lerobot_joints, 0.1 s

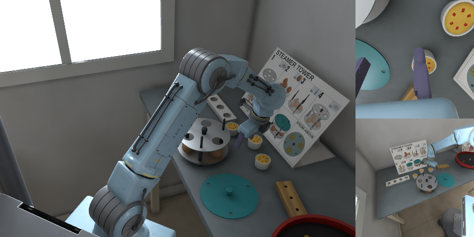R joints 22 38 -7 90 1 64 55, 573 -216 102, 6 18 -98, 93 -36 -1, 66. Torso joints 515. Base. Camera -368 -338 862, 73 31 -60, 41 -91 2
{"j1.pos": 21.9, "j2.pos": 38.4, "j3.pos": -7.0, "j4.pos": 89.8, "j5.pos": 0.9, "j6.pos": 64.4, "j7.pos": 55.4, "grip.pos": 92, "t1.pos": 514.7, "forward.pos": 0.0, "left.pos": 0.0, "turn_left.pos": 0.0}

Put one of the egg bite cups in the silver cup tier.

{"j1.pos": 25.7, "j2.pos": 43.7, "j3.pos": -6.2, "j4.pos": 84.1, "j5.pos": -1.4, "j6.pos": 65.1, "j7.pos": 50.8, "grip.pos": 92, "t1.pos": 515.9, "forward.pos": -0.1, "left.pos": -0.1, "turn_left.pos": 0.0}
